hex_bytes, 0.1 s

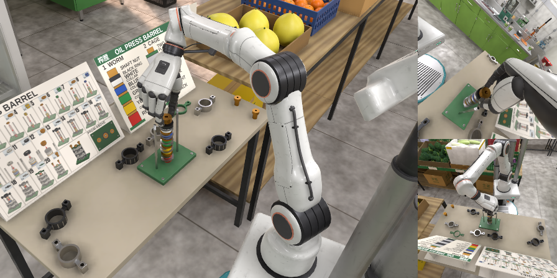R -91 751 924, 0 100 0, -45 0 -89, 19, tips 21 38 177, 22 95 178, 9 61 105, -14 57 94, -30 56 84. Base. Camera 959, 4 67 74, 100 -6 0

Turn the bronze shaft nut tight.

8057FD80080080381CE748008008008017E8801800800800800800800800800800800800800
